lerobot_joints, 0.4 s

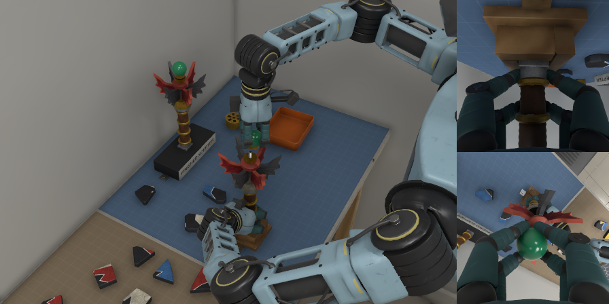R joints 95 24 -89 95 -86 92 125, 460 -42 327, 0 0 -100, -59 81 0, 2, tips 19 -11 129, 19 8 129, -19 8 128, -19 -8 128. L joints 54 23 -94 69 -53 33 6, 460 -52 69, -1 -80 -60, 100 0 -1, 23, tips 19 20 129, 19 -19 130, -19 -3 124, -19 3 124. Torso joints 787. Base. Camera 76 737 1107, 36 -63 -68, -87 -50 0
{"right_j1.pos": 94.8, "right_j2.pos": 23.6, "right_j3.pos": -89.4, "right_j4.pos": 94.8, "right_j5.pos": -85.7, "right_j6.pos": 91.9, "right_j7.pos": 124.9, "right_grip.pos": 2, "right_thumb_x.pos": 19.2, "right_thumb_y.pos": -10.5, "right_thumb_z.pos": 129.1, "right_index_x.pos": 18.6, "right_index_y.pos": 7.8, "right_index_z.pos": 128.5, "right_middle_x.pos": -18.6, "right_middle_y.pos": 7.7, "right_middle_z.pos": 128.3, "right_ring_x.pos": -18.6, "right_ring_y.pos": -8.5, "right_ring_z.pos": 128.4, "left_j1.pos": 53.6, "left_j2.pos": 23.5, "left_j3.pos": -93.7, "left_j4.pos": 68.7, "left_j5.pos": -53.4, "left_j6.pos": 32.5, "left_j7.pos": 6.0, "left_grip.pos": 21, "left_thumb_x.pos": 18.5, "left_thumb_y.pos": 20.2, "left_thumb_z.pos": 129.2, "left_index_x.pos": 18.6, "left_index_y.pos": -19.3, "left_index_z.pos": 129.9, "left_middle_x.pos": -18.6, "left_middle_y.pos": -3.4, "left_middle_z.pos": 124.4, "left_ring_x.pos": -18.6, "left_ring_y.pos": 3.3, "left_ring_z.pos": 124.5, "t1.pos": 786.7, "forward.pos": 0.0, "left.pos": 0.0, "turn_left.pos": 0.0}

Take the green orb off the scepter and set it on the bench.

{"right_j1.pos": 96.0, "right_j2.pos": 23.4, "right_j3.pos": -88.4, "right_j4.pos": 94.3, "right_j5.pos": -84.4, "right_j6.pos": 93.4, "right_j7.pos": 124.8, "right_grip.pos": 6, "right_thumb_x.pos": 18.2, "right_thumb_y.pos": -12.4, "right_thumb_z.pos": 129.9, "right_index_x.pos": 18.6, "right_index_y.pos": 10.6, "right_index_z.pos": 129.9, "right_middle_x.pos": -18.6, "right_middle_y.pos": 9.9, "right_middle_z.pos": 129.4, "right_ring_x.pos": -18.6, "right_ring_y.pos": -9.6, "right_ring_z.pos": 129.3, "left_j1.pos": 53.4, "left_j2.pos": 23.6, "left_j3.pos": -93.5, "left_j4.pos": 68.7, "left_j5.pos": -53.3, "left_j6.pos": 32.4, "left_j7.pos": 5.7, "left_grip.pos": 7, "left_thumb_x.pos": 18.5, "left_thumb_y.pos": -9.9, "left_thumb_z.pos": 113.2, "left_index_x.pos": 18.6, "left_index_y.pos": 24.6, "left_index_z.pos": 98.4, "left_middle_x.pos": -18.6, "left_middle_y.pos": 21.8, "left_middle_z.pos": 105.3, "left_ring_x.pos": -18.6, "left_ring_y.pos": -21.7, "left_ring_z.pos": 104.4, "t1.pos": 786.5, "forward.pos": 0.0, "left.pos": 0.0, "turn_left.pos": 0.0}
